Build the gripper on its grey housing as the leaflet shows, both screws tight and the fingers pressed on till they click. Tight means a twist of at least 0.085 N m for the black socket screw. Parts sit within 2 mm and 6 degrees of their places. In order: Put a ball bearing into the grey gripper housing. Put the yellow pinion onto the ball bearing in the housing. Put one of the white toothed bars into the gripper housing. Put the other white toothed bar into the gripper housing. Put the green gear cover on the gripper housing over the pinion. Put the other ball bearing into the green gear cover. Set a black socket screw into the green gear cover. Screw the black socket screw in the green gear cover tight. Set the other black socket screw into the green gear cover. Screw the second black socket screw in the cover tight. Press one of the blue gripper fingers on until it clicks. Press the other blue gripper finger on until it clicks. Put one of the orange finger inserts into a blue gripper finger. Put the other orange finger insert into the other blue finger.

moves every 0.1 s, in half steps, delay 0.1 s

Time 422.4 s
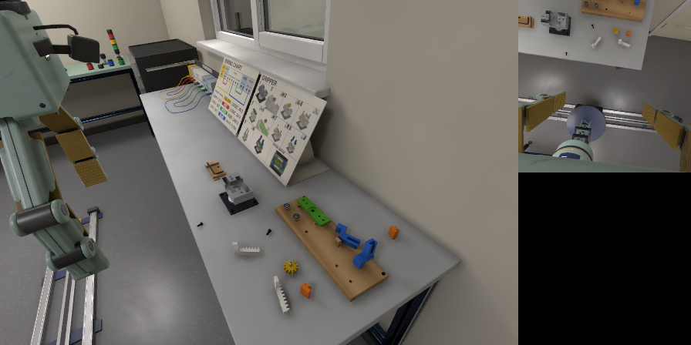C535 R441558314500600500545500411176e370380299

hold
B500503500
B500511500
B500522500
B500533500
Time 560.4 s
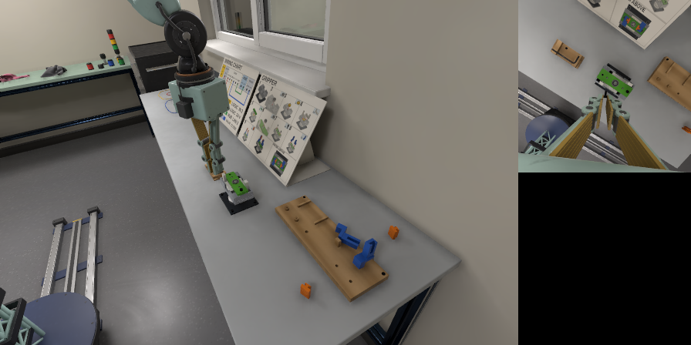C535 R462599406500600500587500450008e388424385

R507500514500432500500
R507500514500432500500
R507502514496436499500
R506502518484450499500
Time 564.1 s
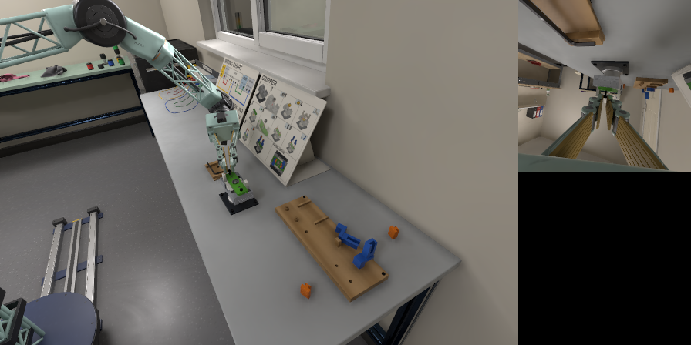C535 R468611423515522404599499516008e391507453

hold
hold
R500498500
hold
R500496500
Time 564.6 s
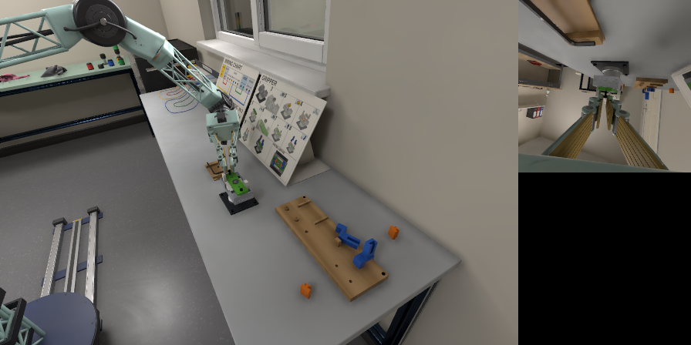C535 R468611423515522404599499515008e391507453

R500496500
hold
hold
hold
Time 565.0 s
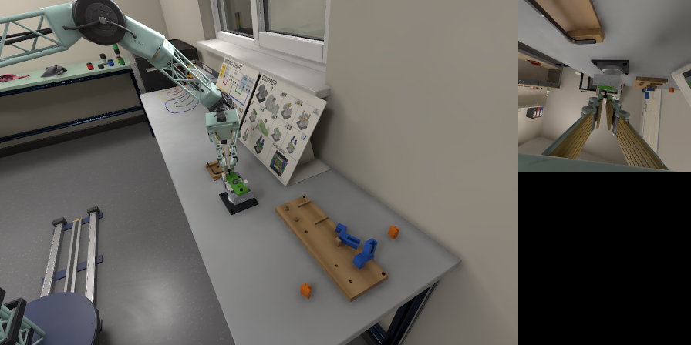C535 R468611423515522404599499515008e391507453

hold
R500500500502500500500
R500500500504500501500
R500502500506500501500
R500504500506500499500
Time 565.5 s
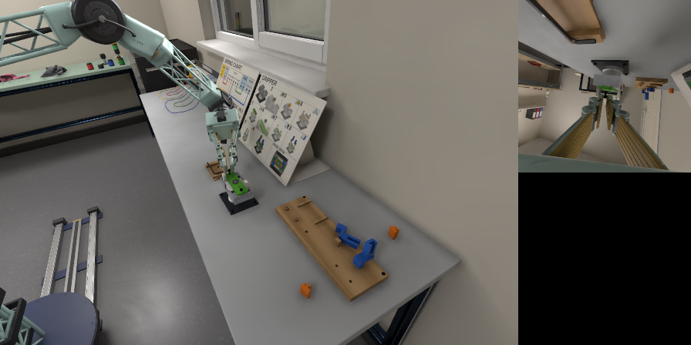C535 R468611423515524404599499516008e391505453

R498508500
R498510500502500500500
R500512500
R500510500
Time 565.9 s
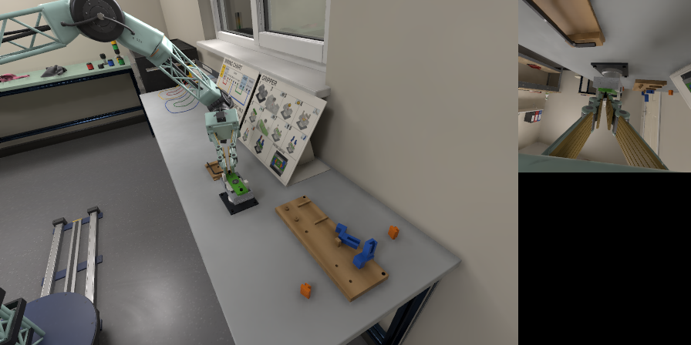C535 R468613423515526405599499515008e391505453

R500508500
hold
hold
R500500500500500500500
hold
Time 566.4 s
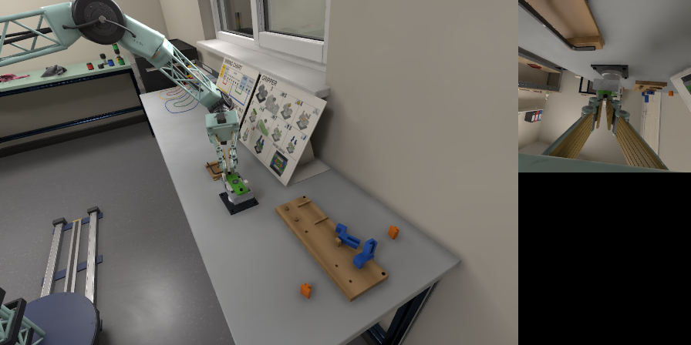C535 R467613423515525404599499515008e391506453

hold
hold
R500500500500500500510
R500500500500500500505
hold
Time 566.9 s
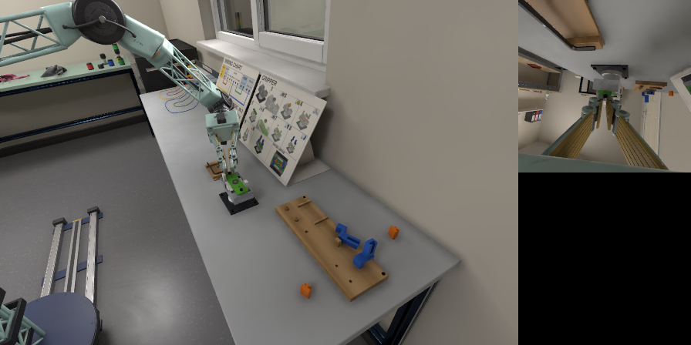C535 R467613423515525404599499515015e391506453

hold
hold
hold
R500498500
R500494500
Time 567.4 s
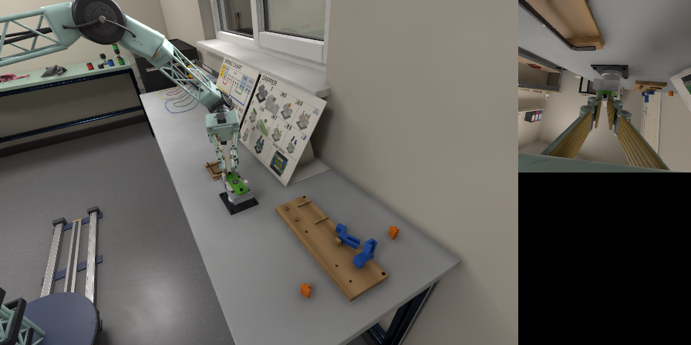C535 R467613423515525404599499515014e391506453

R500486500502500500500
R500474500506500501500
R500470500514498503500
R500474500527496506500
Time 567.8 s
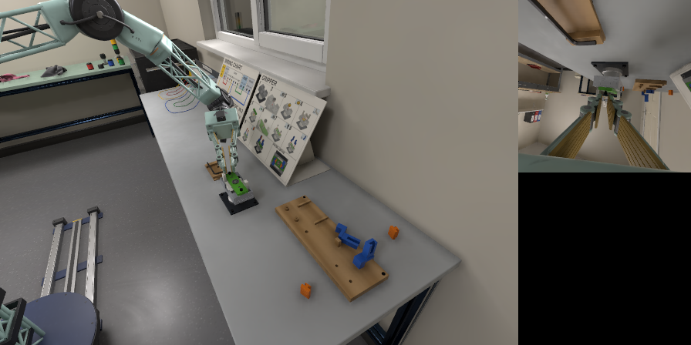C535 R467610423516528405599499516014e391498452

R500480500541496507500
R498486502551496509500
R498492502555494512500
R498492500558494515500
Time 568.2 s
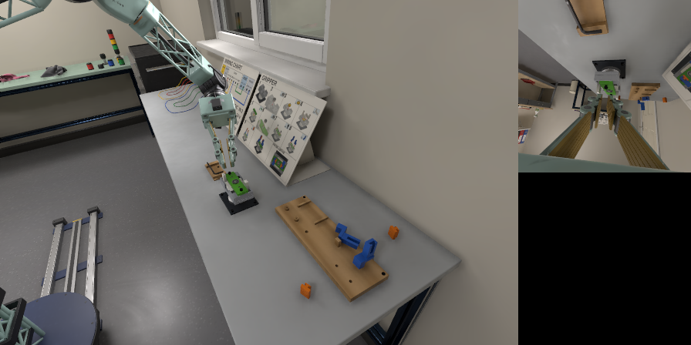C535 R467606424518553417598499521014e388471443

R498492498564494518500
R500492498567494519500
R500494498567494519500
R501494496565494521500
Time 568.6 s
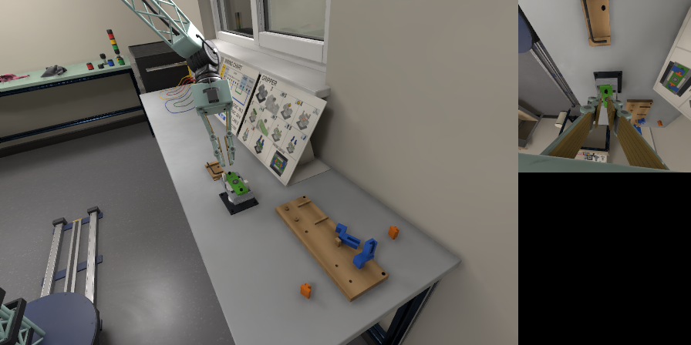C535 R467605423515583447596499526014e387445424

R503496495561494520500
R503498495557496519500
R505504495551496517500
R505510495544496516500
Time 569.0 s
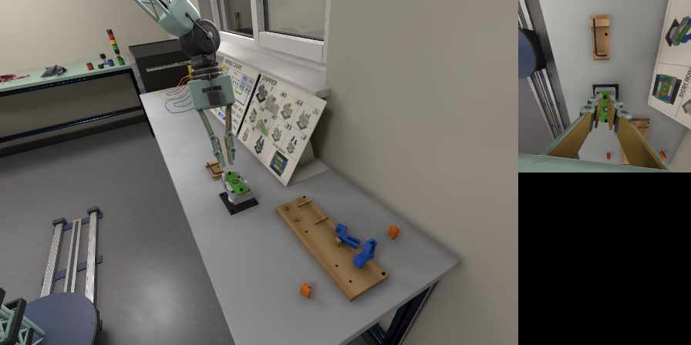C535 R467605423506598483595500531014e390434403

R505516497530496511500
R502518498
R500516500
R500510500
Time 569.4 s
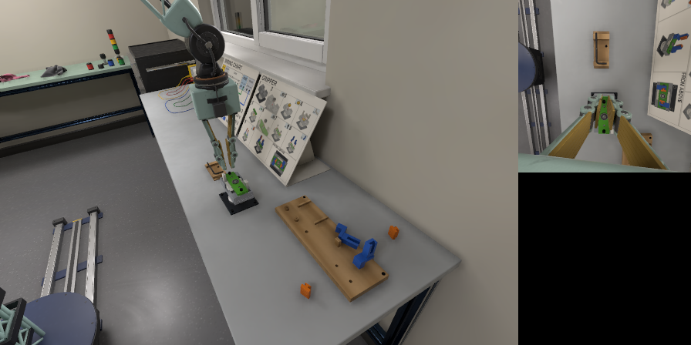C535 R467608422500600499594500533014e393435397

hold
hold
hold
R500504500
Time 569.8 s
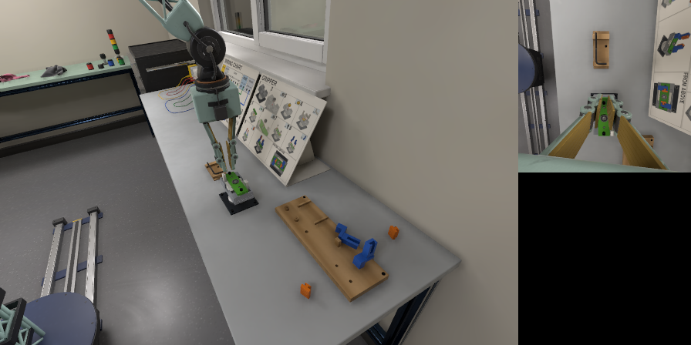C535 R467609422500600500594500533014e393435396

R500508500
R500512500502502500500
R498514502
R498512502
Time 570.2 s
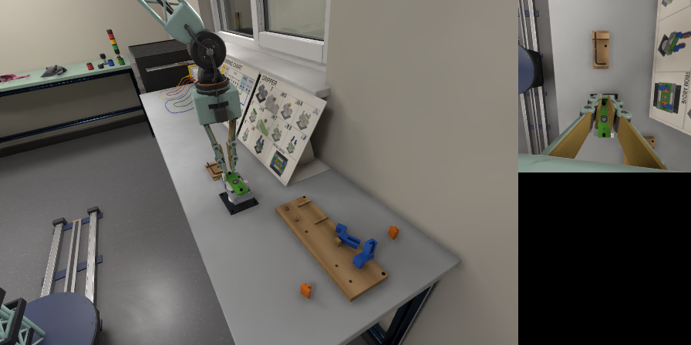C535 R467611422500600500595500532014e394437396

R500510502500500502486
hold
hold
hold
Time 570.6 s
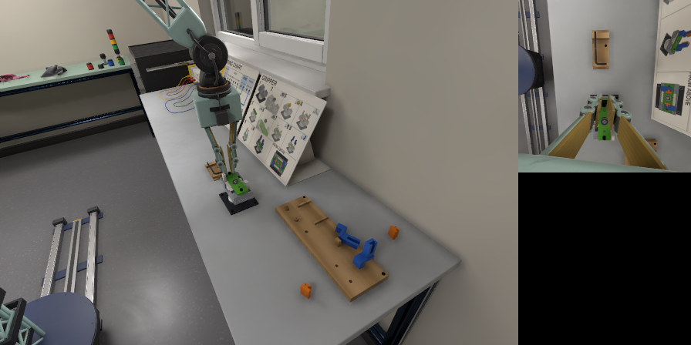C535 R467612422499600500595501532009e395438397

hold
hold
R500498500500506500500
R502498500500534500500
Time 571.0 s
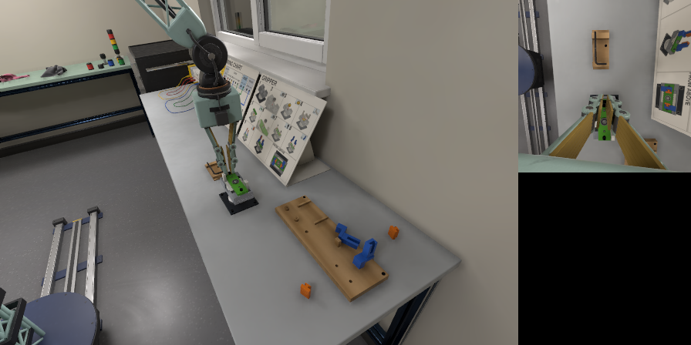C535 R467612422499600500595501530008e395438397

R506498501500564500500
R508498500500580500500
R508498500500584500500
R507498497498582498500
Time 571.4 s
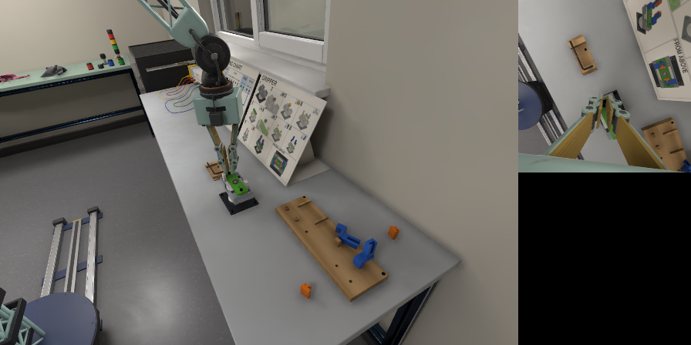C535 R469612422498600501597502477008e396439396

R507498497498582498500
R507498495498582500500
R505498495500582500500
R506500493500582500500
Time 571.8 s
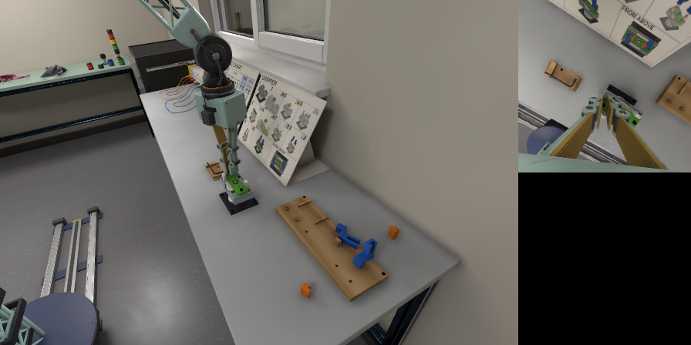C535 R470612422499600501566501425008e397440396

R504498493498582498500
R502500492498582500500
R502500492498582502500
R502500492500576502510
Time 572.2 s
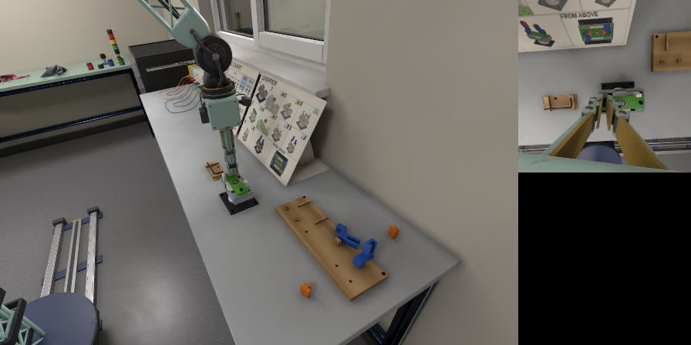C535 R471612420500600501511501401008e397439395

R501500496500546502505
R498500500498508500500
R499502504498464498500
R499500506500430498500
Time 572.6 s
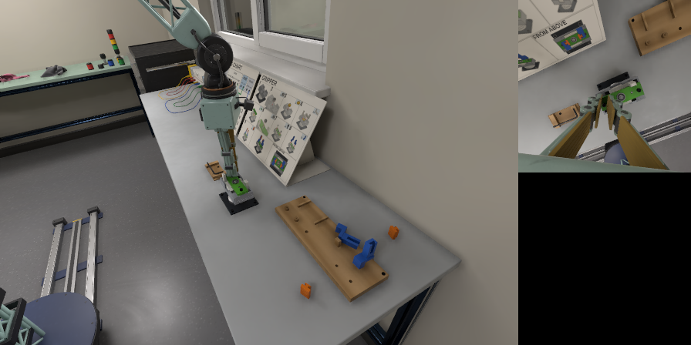C535 R471612420500600500501500400014e397439395

R498500508500416500500
R498500508500414500500
R496498507500414500500
R495500505500416500500
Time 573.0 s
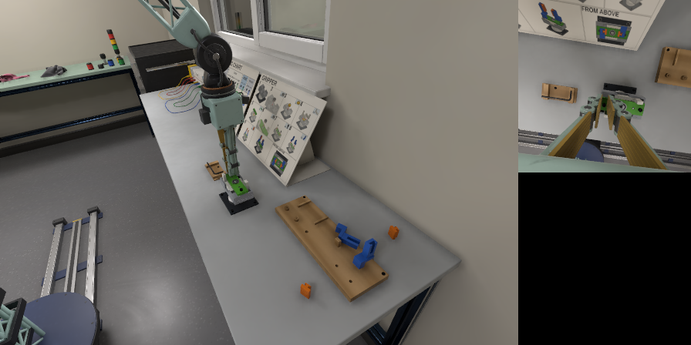C535 R470612421500600500560501420014e396439396

R494500507500418500500
R493500505500418500500
R493500503502418500500
R493500503502420500500
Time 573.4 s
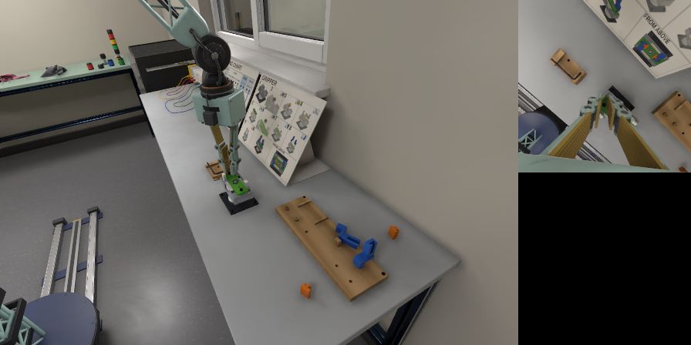C535 R469612422499600500595501470014e396439396

R491500502500420500500
R490500500500418500500
R492500498500428500486
R498500500500462500500
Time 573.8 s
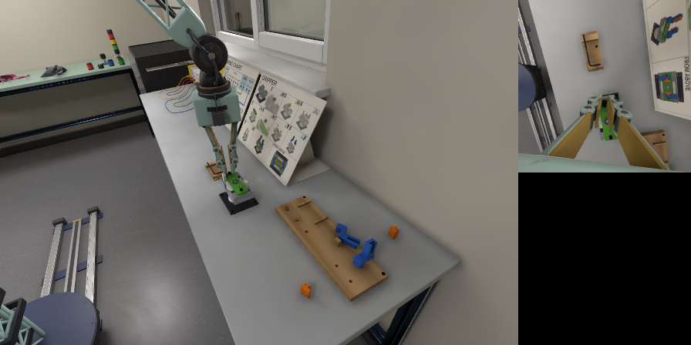C535 R467612422499600500596501527012e395438397

R500500500500502500500
R504500501500544500500
R506500501500570500500
R508500500500582500500
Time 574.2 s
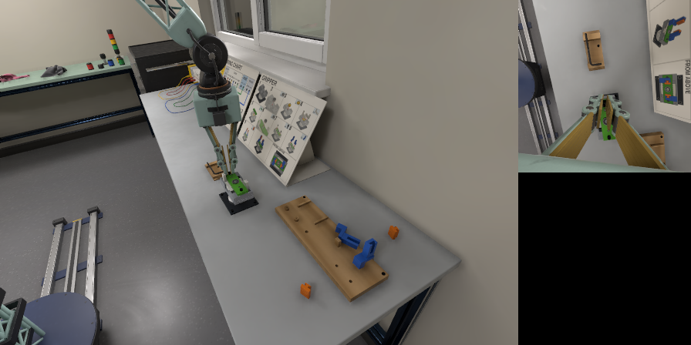C535 R468612422499600500600501496007e395438397

R508500500500582500500
R507500497500582500500
R507500497500582498500
R505500495498582498500
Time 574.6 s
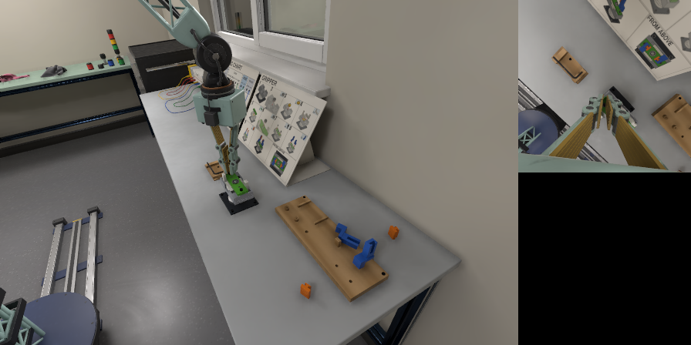C535 R470612422499600501584501445007e396439396

R505500495498582500500
R505500495498582502500
R504500493500584500500
R502500492500584498500
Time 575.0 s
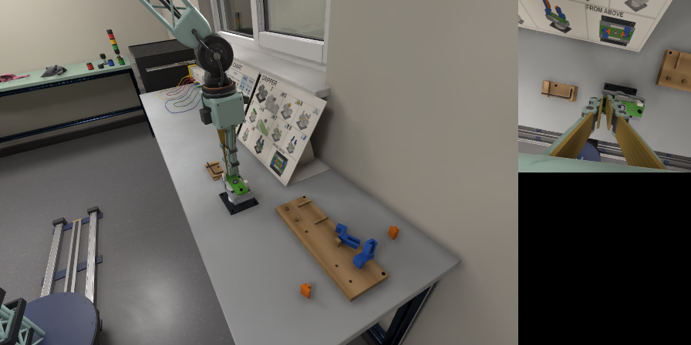C535 R471612421499600501536501407007e397440395

R502500492498586500500
R501500494498568502510
R500500498498532502506
R500502500500490500500
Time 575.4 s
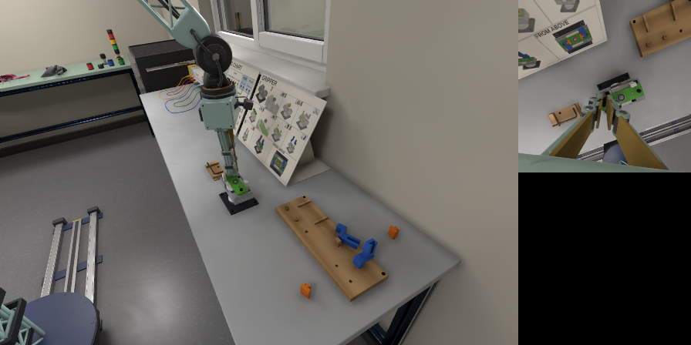C535 R471612420500600501491501400018e397439395

R499504504500448500500
R499500506500422500500
R498498508500414500500
R498500508500414500500
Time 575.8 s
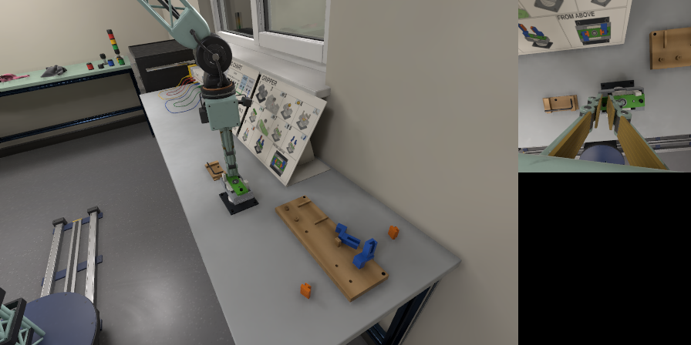C535 R470612421499600501545501411014e397439395

R496500507500416500500
R494500507500418500500
R495500505500418500500
R493500505500418498500
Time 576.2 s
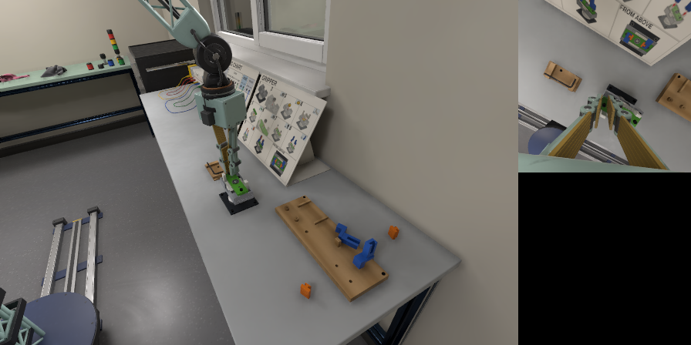C535 R470612422499600500585501447014e396439396

R491500502502418498500
R491500502500418500500
R494500501500420500500
R492500500500420500486
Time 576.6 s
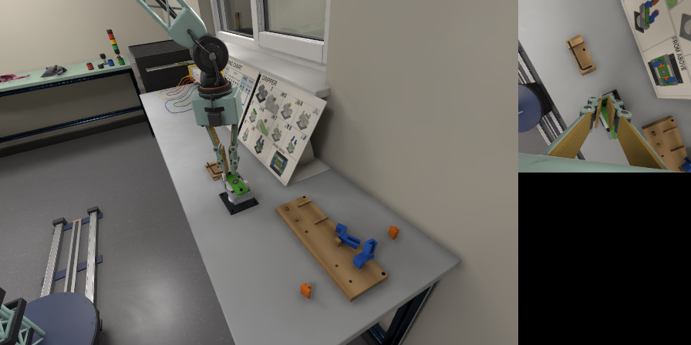C535 R468612423500600500600500505014e395438397

R494498499500442500500
hold
R502502500500518502500
R504502501500556500500
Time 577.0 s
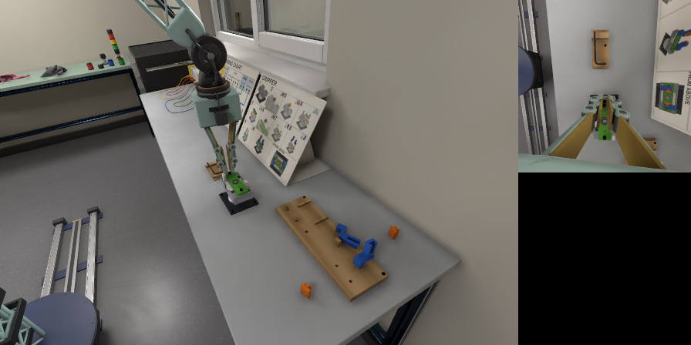C535 R467612422500600500597500525008e395438397

R506502501500578500500
R508502500500584500500
R506502499500582500500
R507502497500582498500
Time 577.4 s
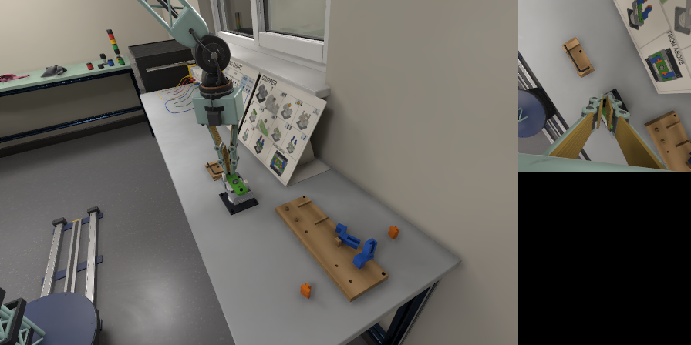C535 R469612422499600500595501468007e396439397

R507502495500584498500
R505502495500584500500
R505502495500584502500
R504502493498584500500
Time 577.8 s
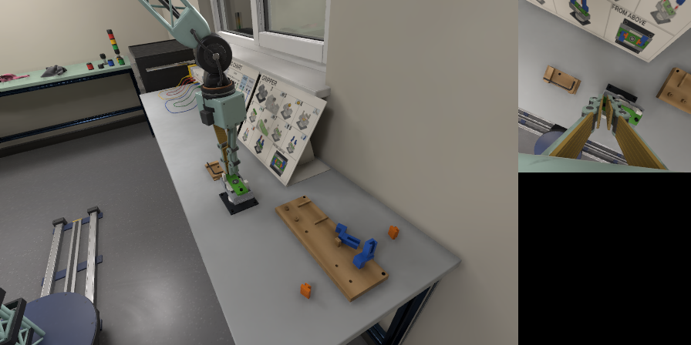C535 R470612421499600501559501419007e397439395

R504502493498584500500
R502502492498586500500
R502502492500584500500
R499502494500556500500
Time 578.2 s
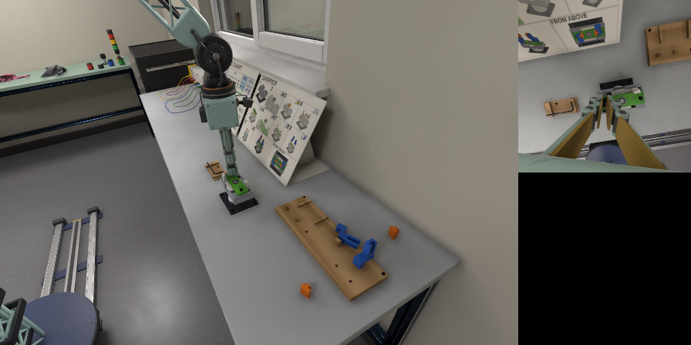C535 R471612420500600501500501400007e397439394

R500502498500522500500
R500502500498504502500
hold
R500502500500500500500
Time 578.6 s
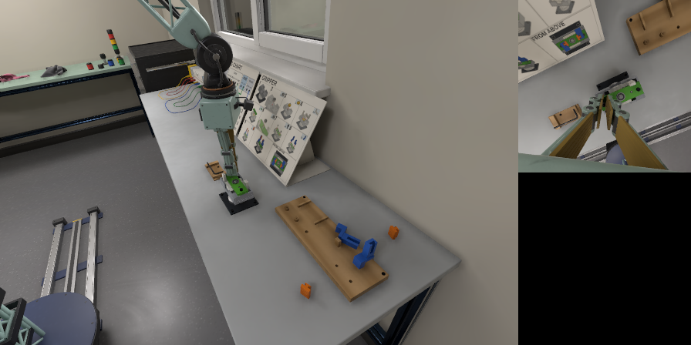C535 R471612419499600500490500401007e397440395

hold
R500502500500500500510
R500502500500498500506
R500502500500494500500
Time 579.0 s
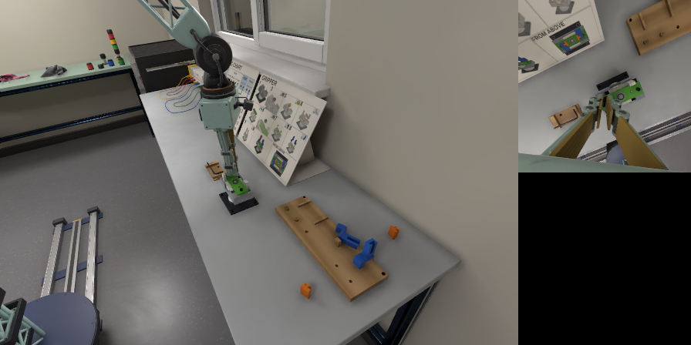C535 R471612420500600501490500401018e397439395

R500502502500468500500
R501500506500436500500
R498500508500418500500
R498498508500414500500
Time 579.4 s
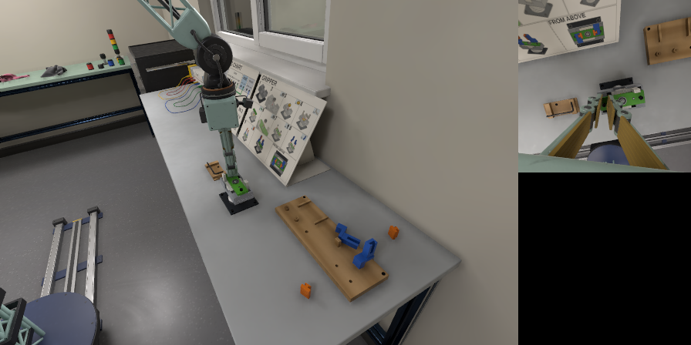C535 R471612420499600500529501404014e397440395

R496500507500416500500
R496500507500416500500
R494500507500416498500
R493500505502418498500
